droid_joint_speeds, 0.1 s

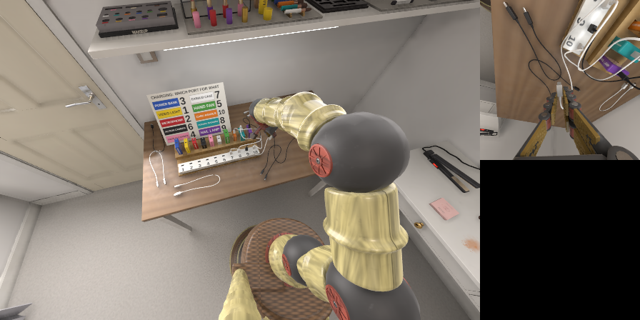R joints -14 -11 53 87 -38 43 87, 591 25 167, 33 -35 -88, 72 69 0, 11. Torso joints 131. Base. Camera 42 193 826, 51 0 -86, 1 -100 0

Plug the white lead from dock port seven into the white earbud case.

[-0.37, 0.40, 0.16, -0.44, -0.36, 0.78, 1.44, 1.00, 0.000, 0.000, 0.000, 0.00]
